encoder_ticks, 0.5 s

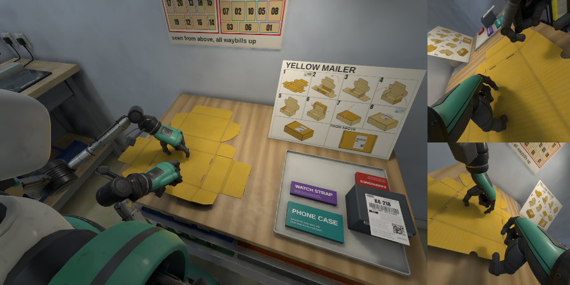R joints 13 8 -57 139 -42 -110 49, 353 -29 843, 18 -5 -98, 95 -25 19, 29, tips 16 17 107, 16 77 107, 6 43 74, -10 40 66, -22 39 60. L joints 45 24 -35 99 64 -81 -40, 498 37 793, 3 -1 -100, -16 99 -2, 41, tips 11 -10 120, 15 -89 122, 6 -43 75, -10 -40 66, -22 -39 59. Torso joints 190. Base. Camera 102 -327 1392, 61 30 -73, 35 -93 -9
2199,2134,1404,3625,1568,795,2606,29,16,17,107,16,77,107,6,43,74,-10,40,66,-22,39,60,2556,2326,1644,3170,2777,1125,1595,41,11,-10,120,15,-89,122,6,-43,75,-10,-40,66,-22,-39,59,190,0,0,2048

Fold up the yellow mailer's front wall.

2130,2192,1394,3586,1562,885,2690,29,16,16,106,16,78,107,6,43,75,-10,40,66,-21,40,59,2550,2324,1634,3149,2772,1127,1581,41,10,-8,120,17,-86,124,6,-43,75,-10,-40,66,-22,-39,59,189,0,0,2048
